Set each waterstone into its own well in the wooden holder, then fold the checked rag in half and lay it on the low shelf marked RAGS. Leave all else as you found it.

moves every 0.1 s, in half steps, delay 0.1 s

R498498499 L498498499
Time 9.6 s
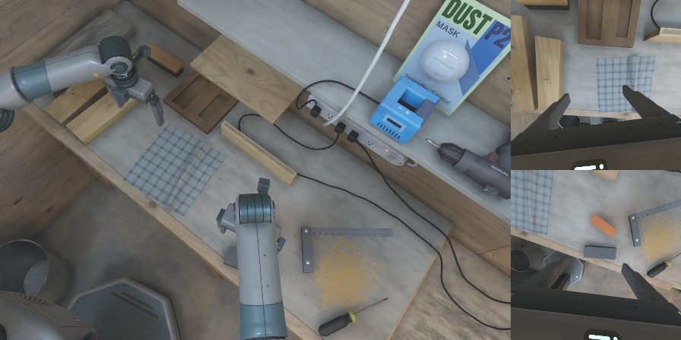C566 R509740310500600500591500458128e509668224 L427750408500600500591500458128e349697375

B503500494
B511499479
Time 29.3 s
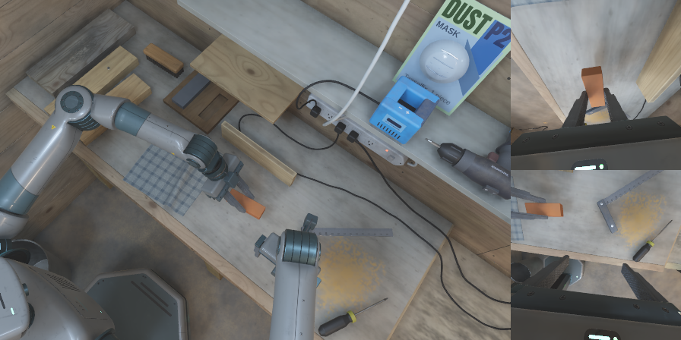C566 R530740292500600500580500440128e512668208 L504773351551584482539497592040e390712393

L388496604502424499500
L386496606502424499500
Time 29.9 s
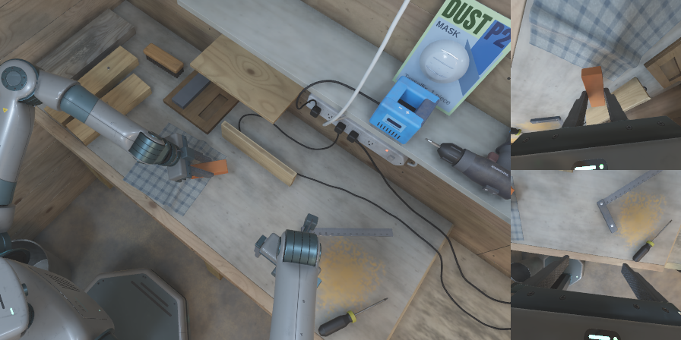C566 R530740292500600500580500440128e512668208 L474773380551583522469494595040e363698398

L416496628504428501500e465486500
L445498640504436501500
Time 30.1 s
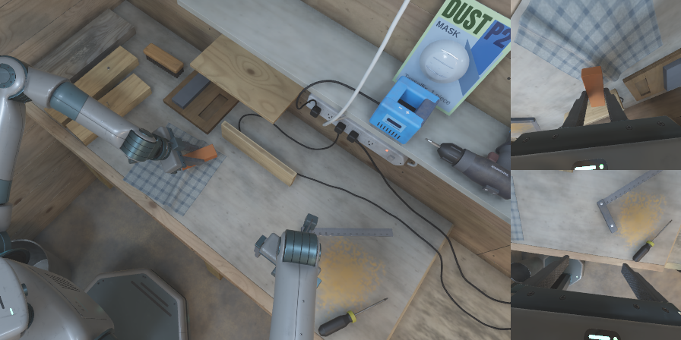C566 R530740292500600500580500440128e512668208 L467773391545583534449493586040e359697398

L473498649503444503500
L509498652503456503500
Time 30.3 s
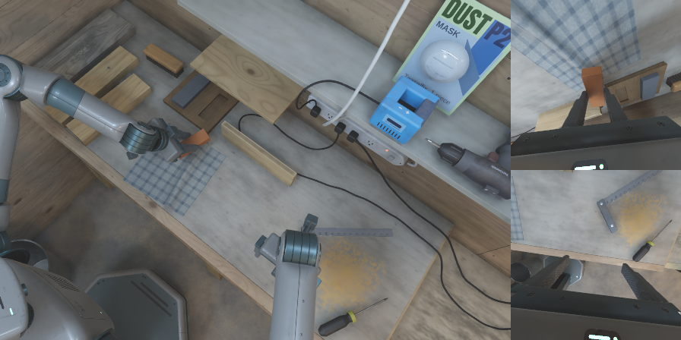C566 R530740292500600500580500440128e512668208 L463773404538583542435492575040e358697398

L535498648502468501500e551528501
L549500638502476501500e560530498
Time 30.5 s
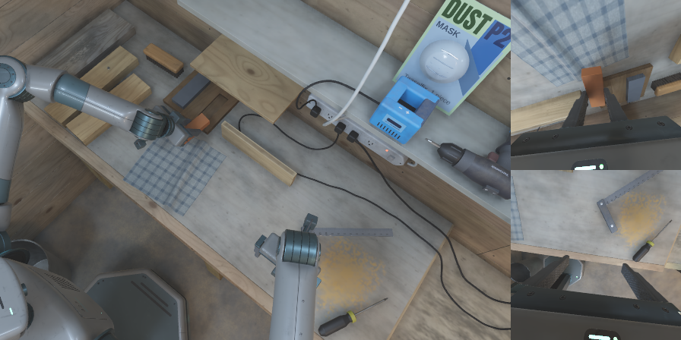C566 R530740292500600500580500440128e512668208 L466773417532583546427491567040e362700399

L553506624504482499500e566534496
L545516597502488499500e562538498
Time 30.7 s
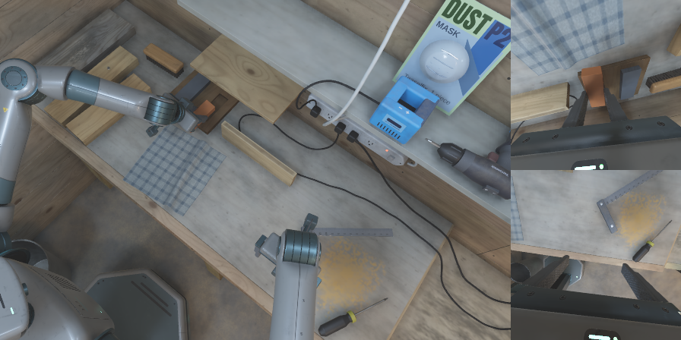C566 R530740292500600500580500440128e512668208 L471774429529583548423491563040e367702398

L539528572e554542500
L532536551502498499500e546542500
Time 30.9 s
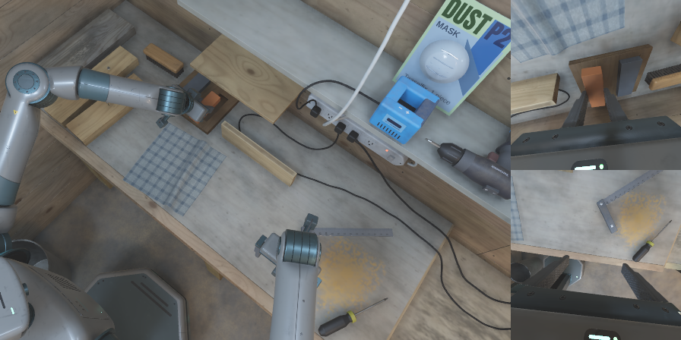C566 R530740292500600500580500440128e512668208 L474776436527583549421490561040e371705398

L527538540e540540500
L518528524
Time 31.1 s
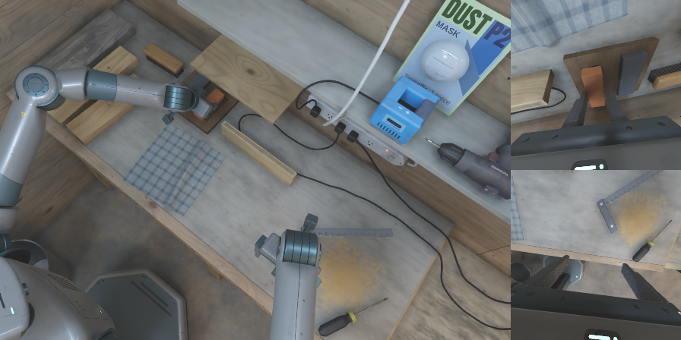C566 R530740292500600500580500440128e512668208 L477780440527583549421490560040e375709398

hold
hold
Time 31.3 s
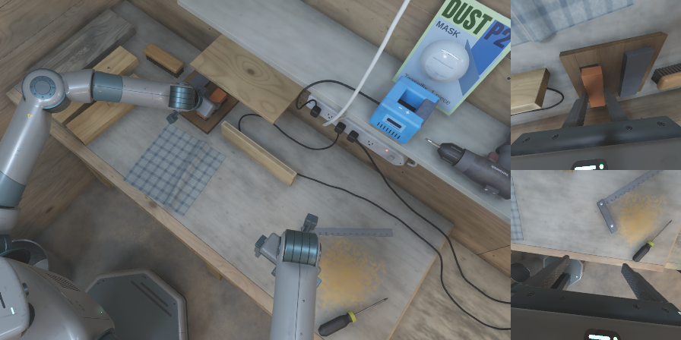C566 R530740292500600500580500440128e512668208 L478782442527582550421490560040e376710398

hold
hold
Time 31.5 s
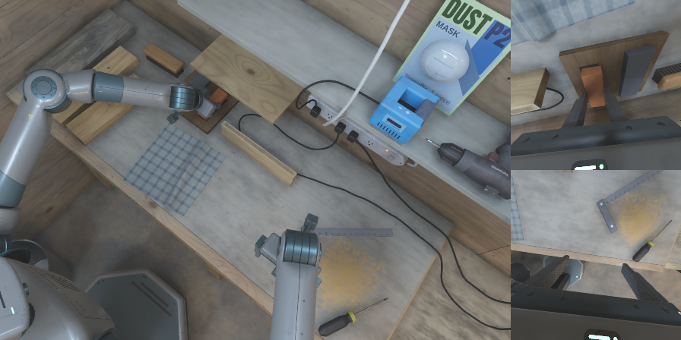C566 R530740292500600500580500440128e512668208 L478782442527582550421490560040e376710398

hold
L500502500
L500506500
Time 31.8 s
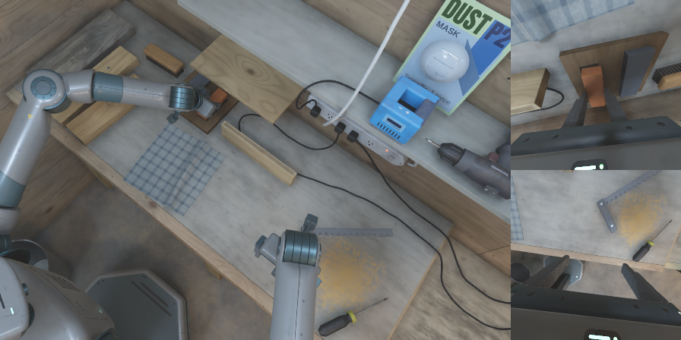C566 R530740292500600500580500440128e512668208 L478782442527582550421490560040e376710398

L500506500
L498504499
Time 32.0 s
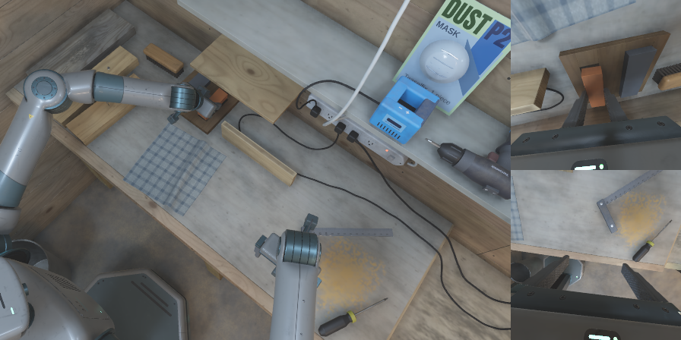C566 R530740292500600500580500440128e512668208 L479783442527582550421490560040e377711398

L498502492
L498500488
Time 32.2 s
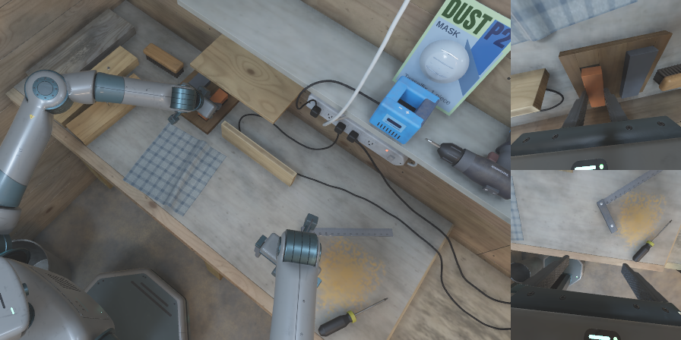C566 R530740292500600500580500440128e512668208 L479783442527582550421490560040e377711398

L498500488499500496500
L496502493496500493500
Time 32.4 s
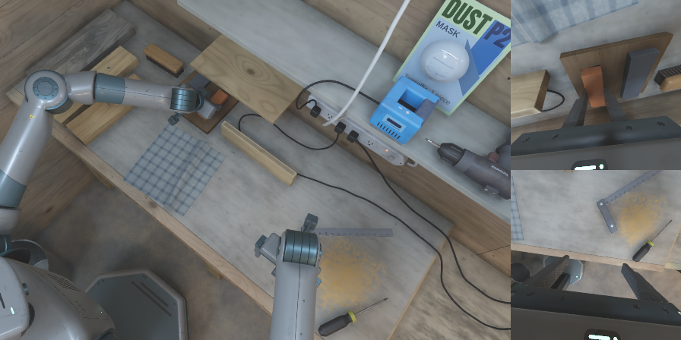C566 R530740292500600500580500440128e512668208 L479784441528582550421490560040e377711398

L494508495489500493500
L493514498487500491500
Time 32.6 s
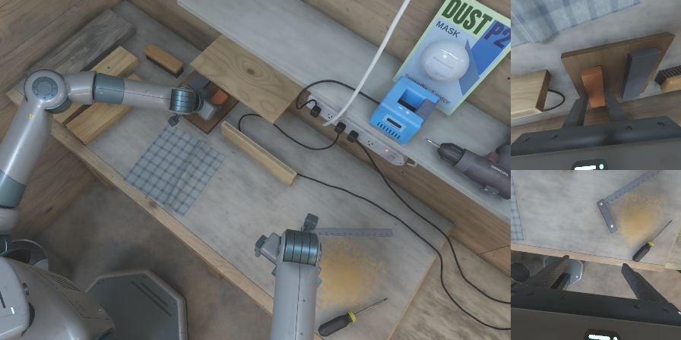C566 R530740292500600500580500440128e512668208 L479784441530582549421493561040e375712399

L494516500486500494500
L496514499487500498500
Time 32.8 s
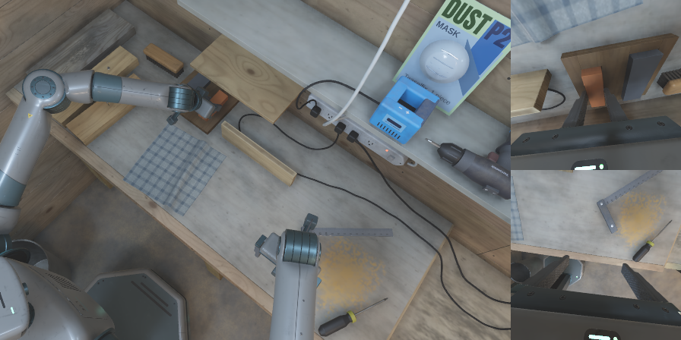C566 R530740292500600500580500440128e512668208 L479785442532583546421497561040e373714400

hold
hold
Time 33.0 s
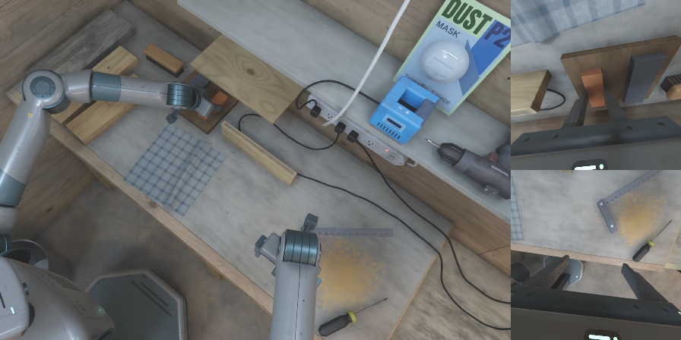C566 R530740292500600500580500440128e512668208 L479787442532585542421500561040e374715401

hold
R494520487516494491460 L495500497498500501520
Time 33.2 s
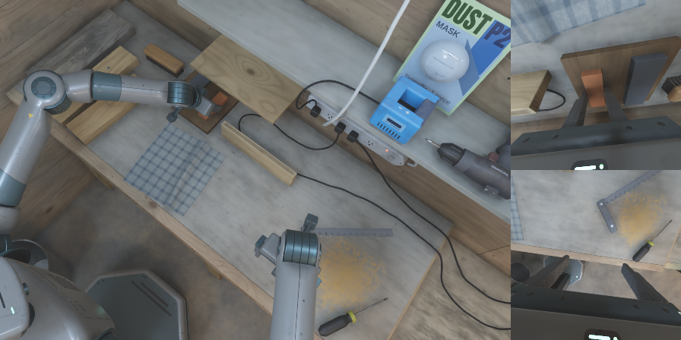C566 R530740292500600500580500440128e512668208 L479787442532585542421500561040e374715401

R491542478532486482460 L495498497
R489560470546480480460e510576361 L491486492
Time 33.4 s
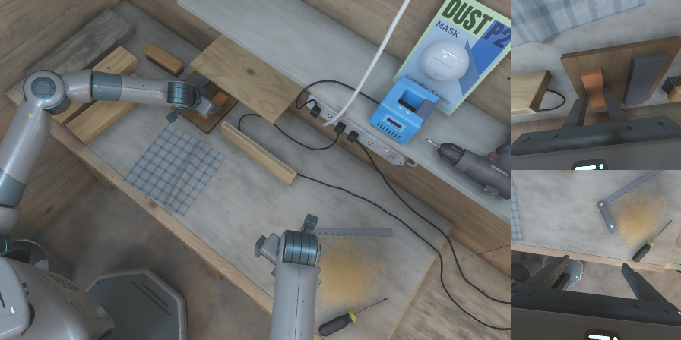C566 R530742291503600504581500441108e513671200 L479787442532585541421500561059e374715401

R487562471551478482460e514604354 L489470485
R486558475548480487462e519628364 L485464484
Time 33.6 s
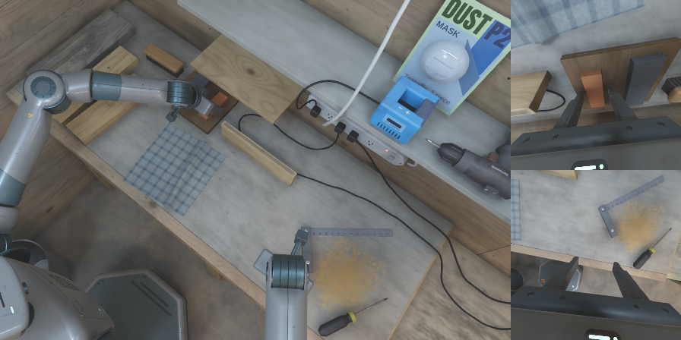C566 R529748288509598520585503447069e513680186 L478786441532585541421500561060e373714401

R487542485537484493500 L486472488
R491526492525490499500 L489482491501502502500
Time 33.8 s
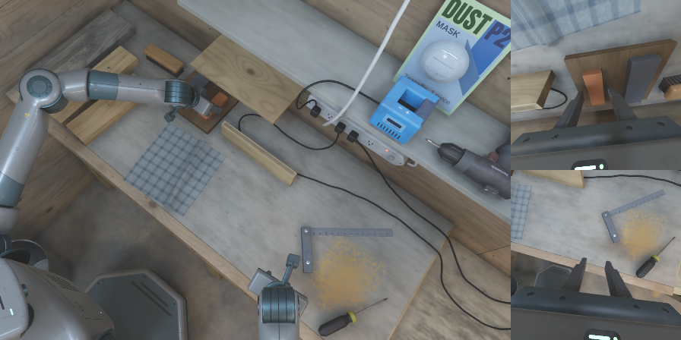C566 R528753285510593535588508453045e516693175 L477782439532585541421500561060e371712400

R494516495515494500500 L492490494
R494514494511494501500 L490490495
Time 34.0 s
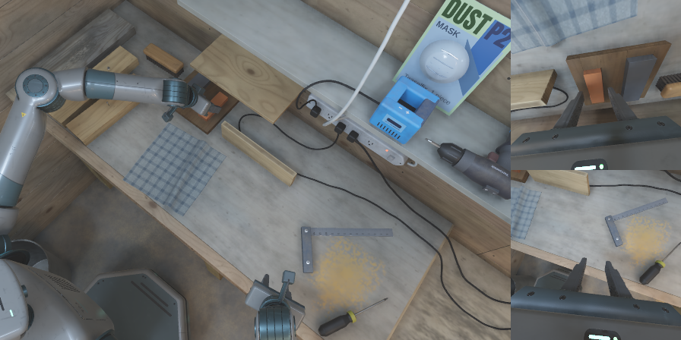C566 R528755285509590542590511457045e517700171 L476781438531586541421499561060e371711400

R493514492511494501500 L489488493500502500500
R495512489513494502500e515588473 L491486490
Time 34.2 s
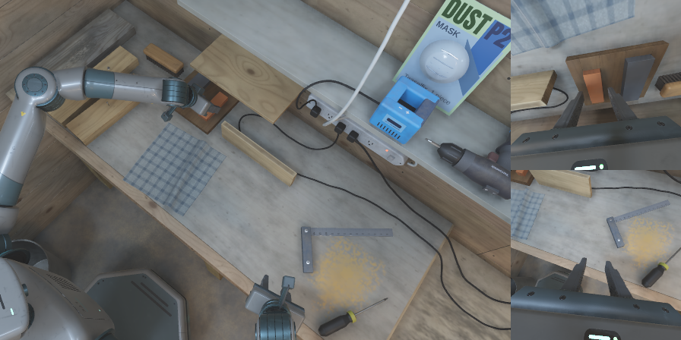C566 R527757285509589545590512459045e518707169 L476781438531586541421499562060e370710400

R496514489513496502500e513590475 L491486490501502502500
R495514491513494500500e511586480 L491486492
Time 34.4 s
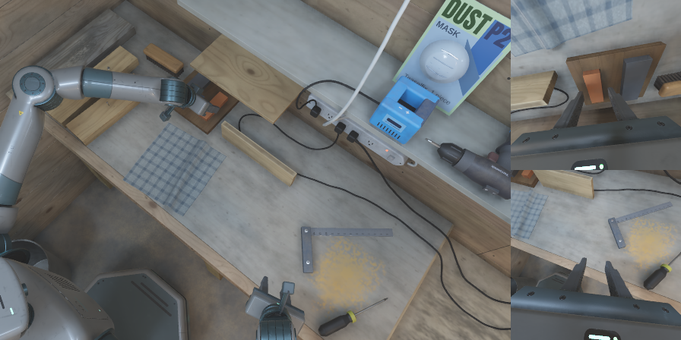C566 R527758284507587549591515461045e520716166 L475779437532586541422499562060e369710400

R493514496513494500500e500558481 L491486492
R492514494513492500500e486530475 L489488493498502501500
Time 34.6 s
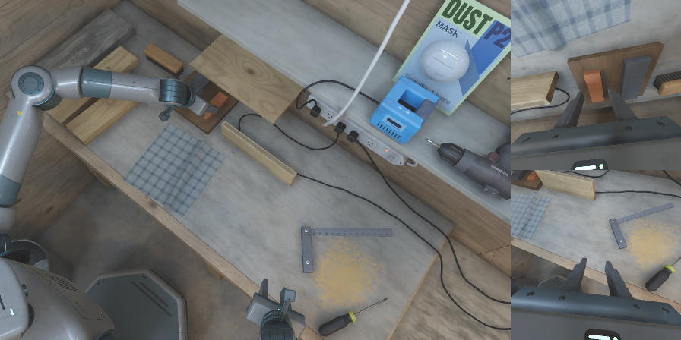C566 R527760283506585553592517463045e520722164 L475778437531586541422498563060e369709400

R489516493513492502500e475512466 L487488491499504502500
R484528496520486502500e462496457 L478486484500510508500
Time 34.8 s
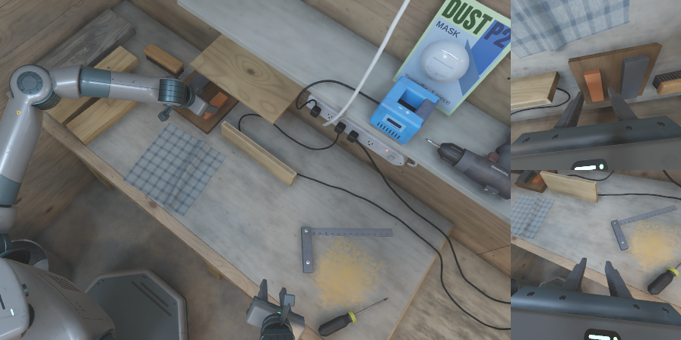C566 R526761283504582557592519466045e517723161 L474777436531586540422498563060e368708400

R478540503526478502500e454486453 L471484473502518512500
R475546506530474503500e457490457 L465482467501522516500
